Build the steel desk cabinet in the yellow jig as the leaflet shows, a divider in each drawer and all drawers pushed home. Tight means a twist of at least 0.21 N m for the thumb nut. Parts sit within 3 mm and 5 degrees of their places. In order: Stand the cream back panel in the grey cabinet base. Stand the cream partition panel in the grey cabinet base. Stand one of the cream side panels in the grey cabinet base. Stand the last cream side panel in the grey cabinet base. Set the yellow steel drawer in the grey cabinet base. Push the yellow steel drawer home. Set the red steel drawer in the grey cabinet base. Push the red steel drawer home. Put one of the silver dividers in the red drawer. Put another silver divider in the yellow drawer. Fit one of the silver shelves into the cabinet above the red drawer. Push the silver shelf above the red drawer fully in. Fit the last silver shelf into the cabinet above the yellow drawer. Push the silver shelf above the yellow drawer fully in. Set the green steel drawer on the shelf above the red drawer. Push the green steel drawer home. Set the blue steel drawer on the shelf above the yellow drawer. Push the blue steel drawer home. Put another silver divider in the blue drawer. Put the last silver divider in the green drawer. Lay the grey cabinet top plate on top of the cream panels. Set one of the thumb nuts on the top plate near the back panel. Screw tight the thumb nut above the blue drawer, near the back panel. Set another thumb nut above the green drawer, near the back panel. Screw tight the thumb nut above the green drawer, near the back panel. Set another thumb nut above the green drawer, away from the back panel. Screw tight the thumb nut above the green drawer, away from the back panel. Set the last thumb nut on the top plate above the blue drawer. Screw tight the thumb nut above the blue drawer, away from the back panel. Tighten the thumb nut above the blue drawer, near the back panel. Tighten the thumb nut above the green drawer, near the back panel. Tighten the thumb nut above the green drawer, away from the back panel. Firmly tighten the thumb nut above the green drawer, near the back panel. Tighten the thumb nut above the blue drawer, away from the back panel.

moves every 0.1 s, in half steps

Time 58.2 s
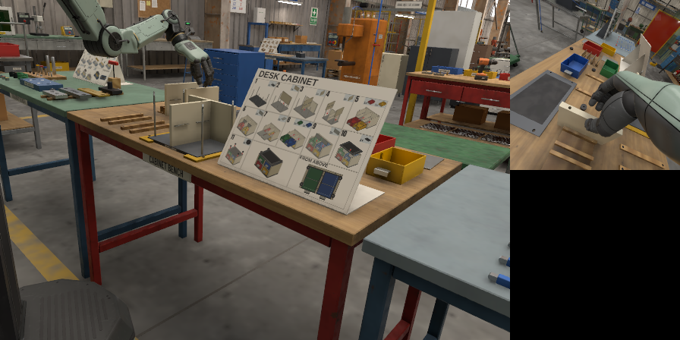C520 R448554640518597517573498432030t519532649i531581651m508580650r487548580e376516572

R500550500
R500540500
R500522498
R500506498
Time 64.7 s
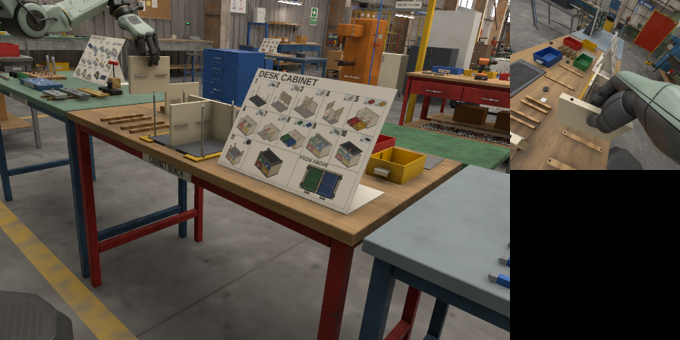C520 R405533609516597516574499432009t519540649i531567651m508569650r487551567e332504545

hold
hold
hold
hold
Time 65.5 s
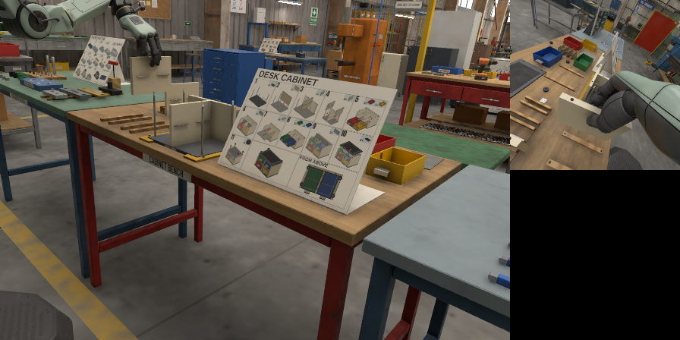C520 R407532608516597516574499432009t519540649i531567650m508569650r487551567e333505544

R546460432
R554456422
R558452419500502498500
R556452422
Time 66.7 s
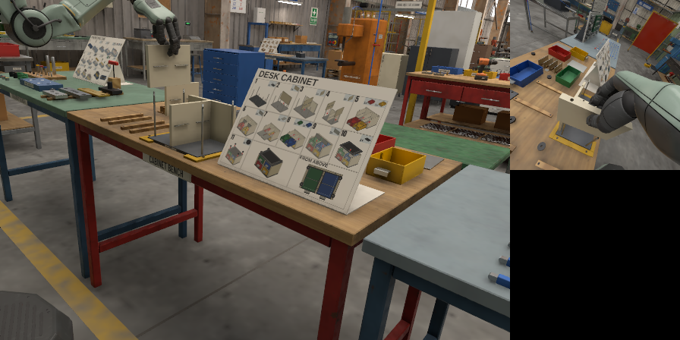C520 R429521575517597516573498432009t519540649i531567650m508569650r487551567e341509530

Rt504516495i498492497
hold
R500498500
hold
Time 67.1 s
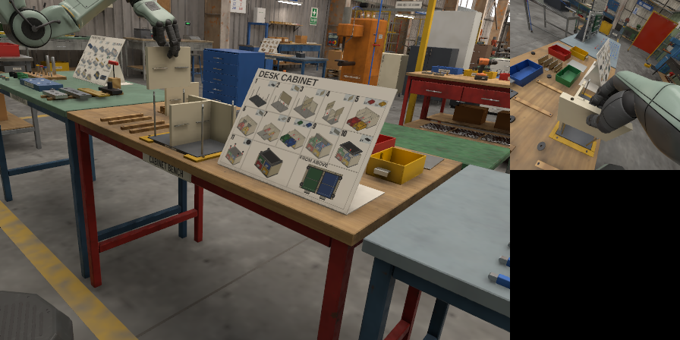C520 R429522575517597516573498432009t519540649i530568651m508569650r487551567e341509529

hold
hold
hold
R500500498500502500500
R499502496500504500500
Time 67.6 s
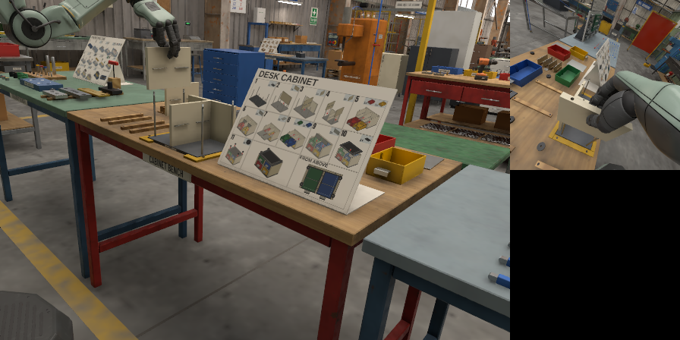C520 R429522575518597516573498432009t519540649i530568651m508569650r487551567e341509529

R499506496500504500500
R500508498
R500508500
R498508500
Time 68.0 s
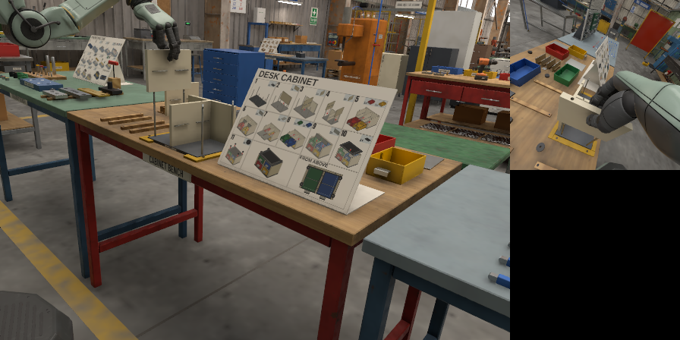C520 R429524574518597516572498430009t519540649i530568651m508569650r487551567e340509529

R498508498
R500508498
R500508500
R500508500
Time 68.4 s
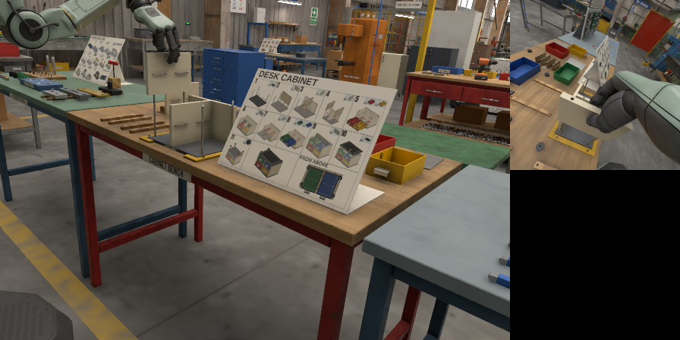C520 R429527574518597516572498430009t519540649i530568651m508569650r487551567e340510528

R500506500
R498506500
R498508500
R500498500
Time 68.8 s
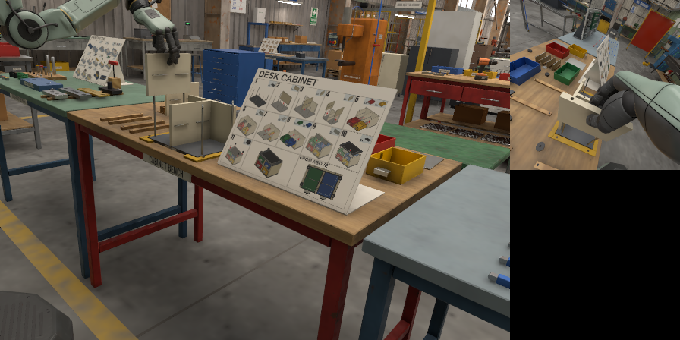C520 R429527574518597516572498430009t520540649i530568651m508569650r487551567e339510528

hold
hold
hold
hold
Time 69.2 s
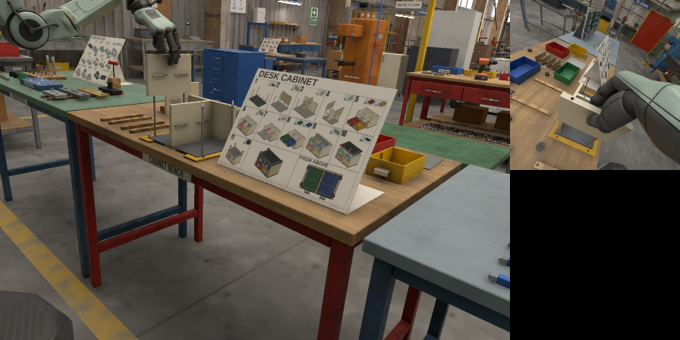C520 R429527574518597516572498430009t520540649i530568651m508569650r487551567e339510528

hold
R498490498
R498484498500498500500
hold
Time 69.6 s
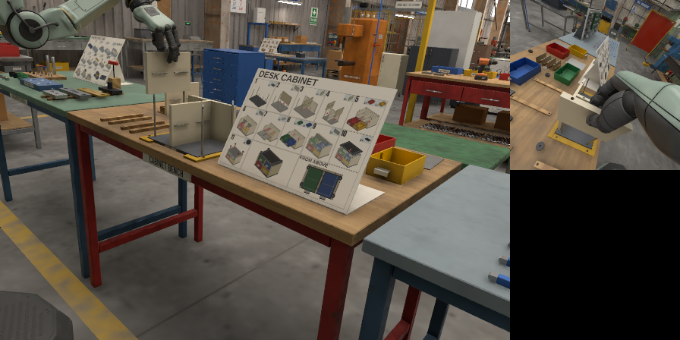C520 R429525574518597516572498431009t520540649i530568651m508569650r487551567e339510528

hold
Rt502515496
hold
hold
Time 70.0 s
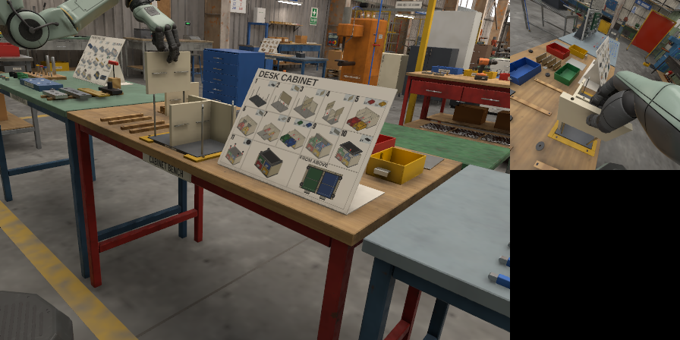C520 R429526574518597516572498431009t519540649i530568651m508569650r487551567e340510528

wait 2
R500498500
R502500502
R503504504
R502506502
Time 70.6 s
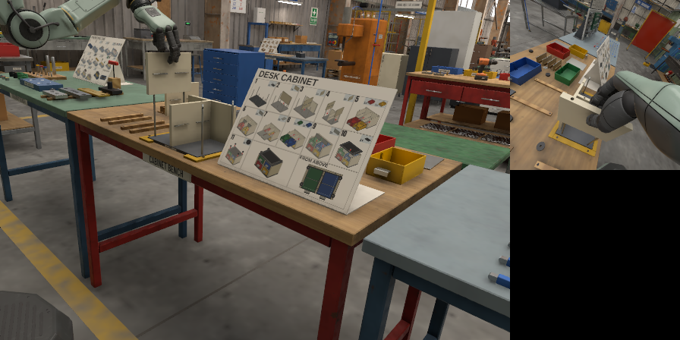C520 R429526575518597516572498431009t519540649i530568651m508569650r487551567e340510529

R500506500
R498506498
R498506498
R500508500
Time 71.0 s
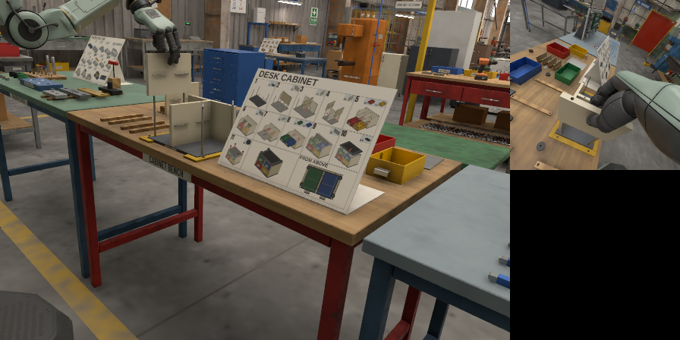C520 R429527575518597516572498431009t519540649i530568651m508569650r487551567e339510528

R500498500
hold
hold
hold
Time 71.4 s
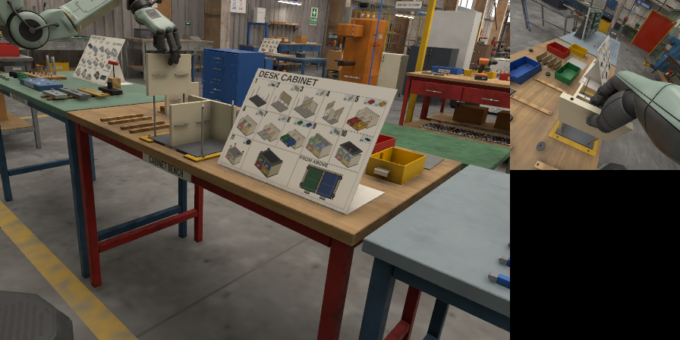C520 R429527575518597516572498431009t519540649i530568651m508569650r487551567e339510528

hold
hold
R500490498502500500500
R497486496504498499500
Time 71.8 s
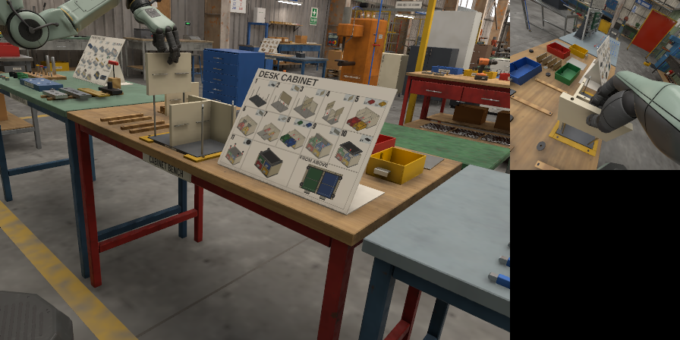C520 R429526575518597517573499431009t519540649i530568651m508569650r487551567e339510528

R497490496
hold
R500496500
hold
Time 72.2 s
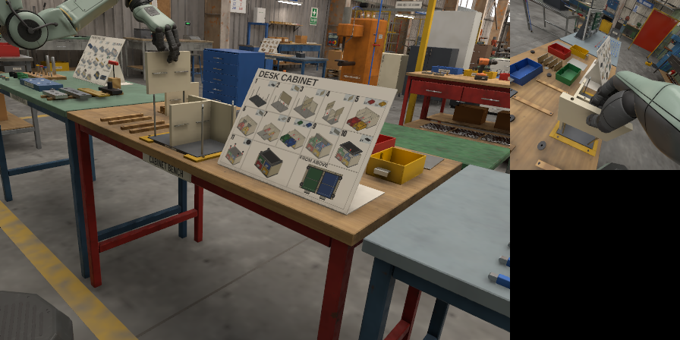C520 R429525574518597518573499432009t519540649i530568651m508569650r487551567e339510528

hold
hold
hold
R500500498500502500500
R502502500498502502500
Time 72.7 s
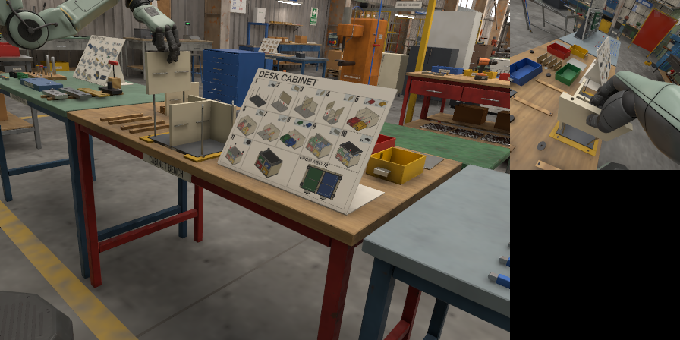C520 R429526574518597517572499431009t519540649i530568651m508569650r487551567e339510528

R502504500498502502500
R500506500
R500506500t501516495i499491497
R500506498
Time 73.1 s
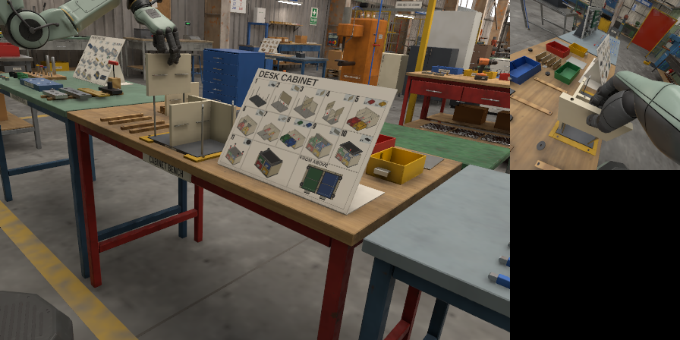C520 R429527574517597517572499431009t519540649i531568651m508569650r487551567e340510528

R498506498
R498506498
R500506500
R500506500
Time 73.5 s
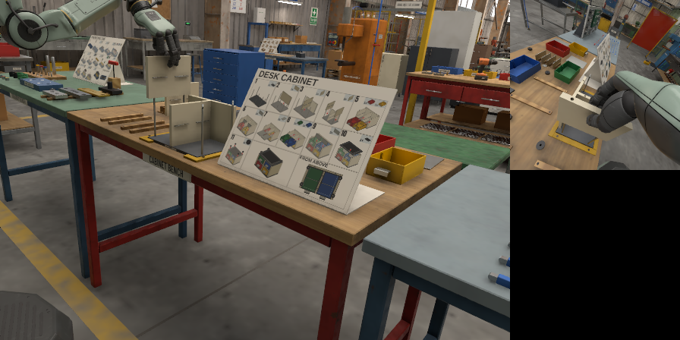C520 R429529574517597517572499431009t519540649i531568651m508569650r487551567e339510528

R500506500
R500504500
R498502500
hold
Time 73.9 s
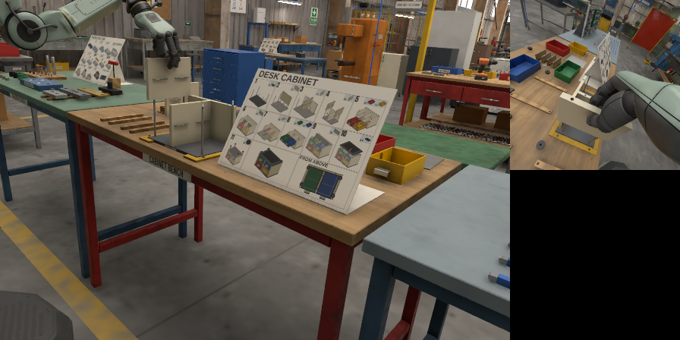C520 R429530574517597517572499430009t519540649i531568651m508569650r487551567e339511527

R500500500
hold
hold
R500520500
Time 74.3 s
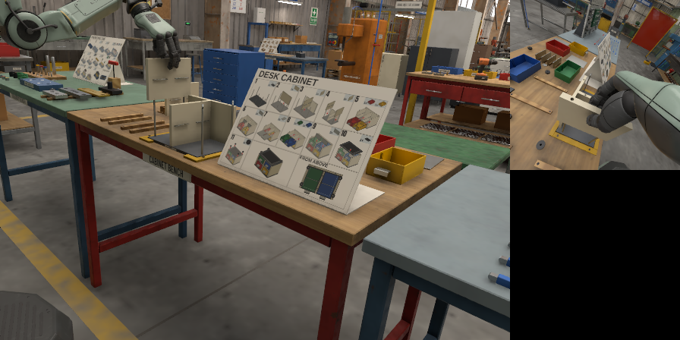C520 R429531575517597517572499430009t519540649i531568651m508569650r487551567e339511527

R498544500
R498558498
R498558498
R500558500
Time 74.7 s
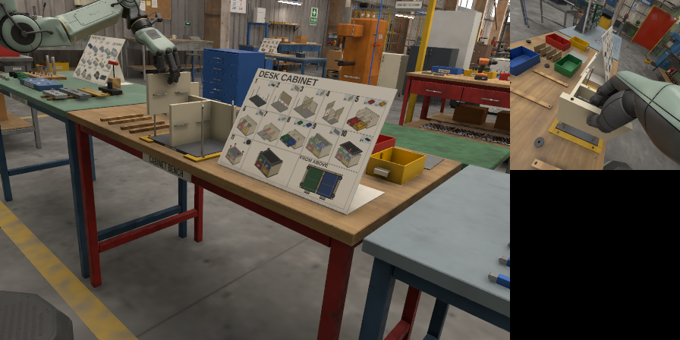C520 R429544575517597517572499431009t519540649i531568651m508569650r487551567e336513525

R498558500
R498558498
R500556500500502498500
R500548500
